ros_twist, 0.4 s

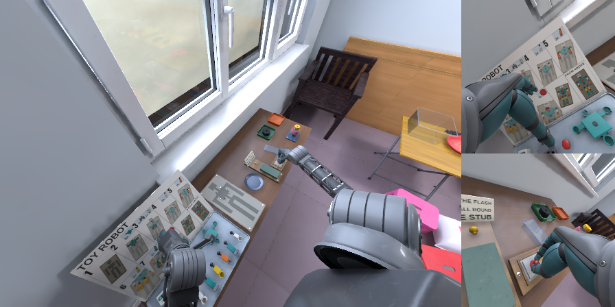R 255 -662 38, -1 0 -100, 58 -81 -1, 1, tips 15 35 124, 16 58 125, 7 45 63, -10 43 56. L 389 -18 179, 0 0 -100, -100 0 0, 96, tips 15 12 123, 21 -106 124, 4 -106 125, -13 -107 122. Base. Camera 202 -61 813, 34 -49 -80, -82 -57 0

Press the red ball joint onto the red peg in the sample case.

right_twist: {linear: {x: -0.001, y: 0.003, z: -0.008}, angular: {x: 0.00, y: 0.00, z: 0.00}}
right_gripper: {position: 0.000}
right_thumb: {thumb_x: 0.000, thumb_y: 0.000, thumb_z: 0.000}
right_index: {index_x: 0.000, index_y: 0.000, index_z: 0.000}
right_middle: {middle_x: 0.000, middle_y: 0.000, middle_z: 0.000}
right_ring: {ring_x: 0.000, ring_y: 0.000, ring_z: 0.000}
left_twist: {linear: {x: 0.000, y: 0.000, z: 0.000}, angular: {x: 0.00, y: 0.00, z: 0.00}}
left_gripper: {position: 0.096}
left_thumb: {thumb_x: 0.000, thumb_y: 0.000, thumb_z: 0.000}
left_index: {index_x: 0.000, index_y: 0.000, index_z: 0.000}
left_middle: {middle_x: 0.000, middle_y: 0.000, middle_z: 0.000}
left_ring: {ring_x: 0.000, ring_y: 0.000, ring_z: 0.000}
cmd_vel: {linear: {x: 0.000, y: 0.000}, angular: {z: 0.000}}
